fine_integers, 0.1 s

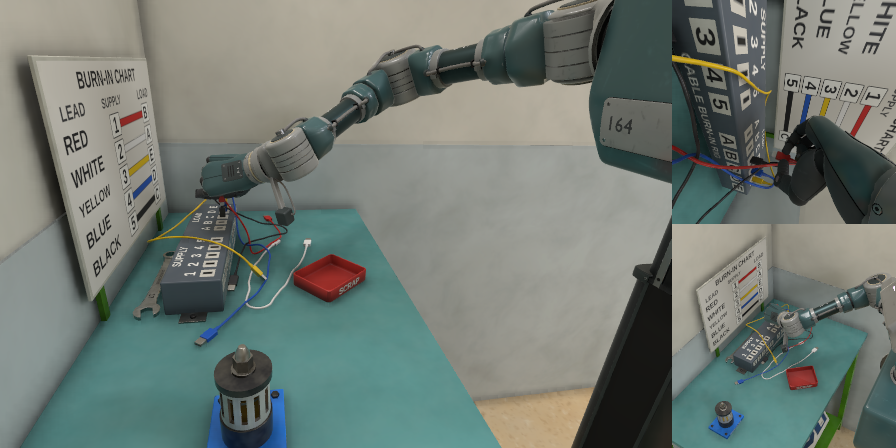R 613 -402 936, 20 -82 -54, 98 21 4, 1, tips 17 35 106, 19 56 108, 7 45 63, -10 43 56, -22 42 51. Base. Camera 516 367 1194, -17 -91 -39, -98 17 4
61349,-40199,93623,14262,17280,-7286,56,1682,3509,10626,1850,5611,10814,668,4519,6269,-1000,4292,5607,-2209,4175,5076,0,0,0

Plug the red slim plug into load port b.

61784,-40517,91427,14025,16497,-7806,0,1969,5268,9548,2242,3937,9658,669,4522,6294,-1011,4300,5636,-2145,4146,5076,12,4,2
